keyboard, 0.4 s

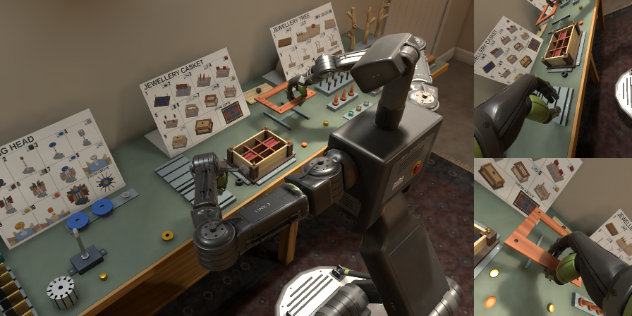R 224 988 1442, 0 100 1, -66 -1 75, 28, tips 15 24 124, 24 67 125, 6 67 125, -9 40 59, -21 40 53. L -61 1000 972, 1 100 0, -13 0 -99, 13, tips 15 -33 124, 23 -61 125, 6 -61 126, -9 -40 66, -21 -39 59. Base. Camera 1125, -1 67 75, 100 1 0

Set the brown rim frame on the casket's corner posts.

R> a39 s86 x15 ring -1 1 -1 L> a1
